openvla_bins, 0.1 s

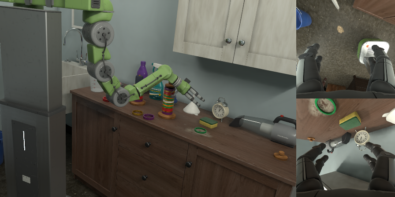R 285 1 1587, 76 57 30, -13 -33 94, 100, tips 19 -58 147, 18 58 146, -18 58 146, -18 -58 146. L -775 -60 1844, -9 95 31, 92 20 -34, 126, tips 18 74 147, 18 -74 147, -18 -74 147, -18 74 147. Base. Camera 646, 9 -95 -31

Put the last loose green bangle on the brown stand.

131 147 124 128 128 128 204 128 128 128 128 128 128 128 128 128 128 128 128 128 128 128 128 128 128 255 128 128 128 128 128 128 128 128 128 128 128 128 128 128 128
